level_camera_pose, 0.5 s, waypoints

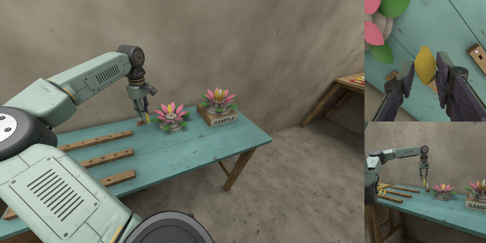R -185 352 475, -2 100 -1, -37 -1 -93, 28. Base. Camera 1348, 0 65 76, 100 0 0
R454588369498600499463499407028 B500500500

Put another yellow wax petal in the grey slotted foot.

R472591396496600500497500400026
